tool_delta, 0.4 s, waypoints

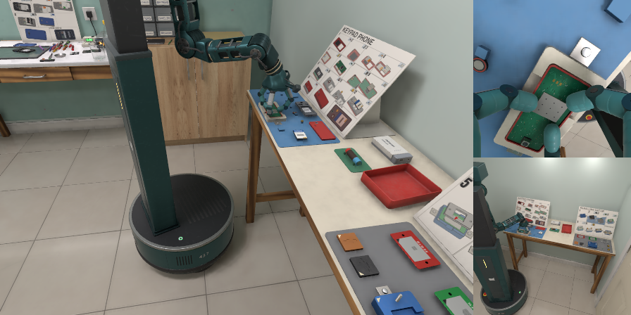R 143 470 933, -1 100 0, -98 -1 -19, 35, tips 0 -26 137, 22 13 137, -22 13 136. Base. Camera 482, 1 59 81, 100 -2 0

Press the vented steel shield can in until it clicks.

R500500498500500500503t500500500i502501500m499500500 B500500500
